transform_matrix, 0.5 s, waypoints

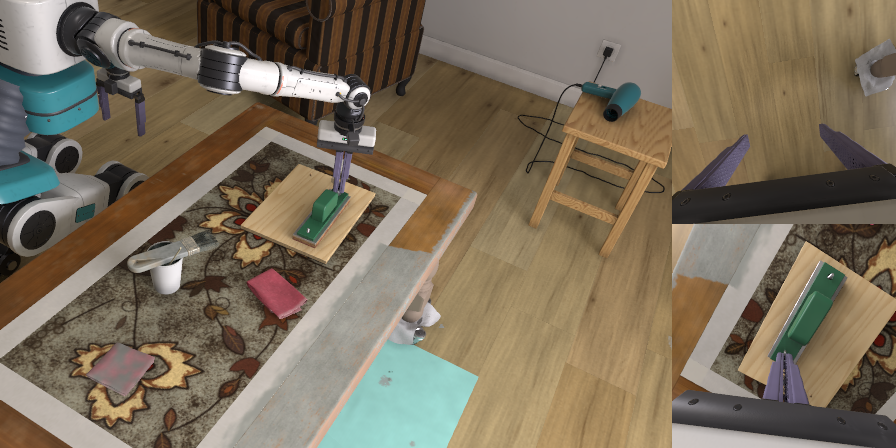R 273 -724 569, 1 -1 -100, -42 91 -1, 3. L 368 59 374, 0 0 -100, 0 -100 0, 128. Base. Camera -886 -1221 1528, 70 30 -65, 48 -87 12
right matrix: -0.907 -0.422 0.005 0.273 -0.422 0.907 -0.006 -0.724 -0.002 -0.008 -1.000 0.569; gripper: 0.003
left matrix: 1.000 0.001 0.001 0.368 0.001 -1.000 -0.005 0.059 0.001 0.005 -1.000 0.374; gripper: 0.128
base: 0.000 0.000 0.000

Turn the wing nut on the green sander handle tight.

right matrix: -0.916 -0.402 0.005 0.275 -0.402 0.916 0.003 -0.724 -0.006 0.001 -1.000 0.561; gripper: 0.000
left matrix: 1.000 0.001 0.000 0.368 0.001 -1.000 0.000 0.058 0.000 0.000 -1.000 0.374
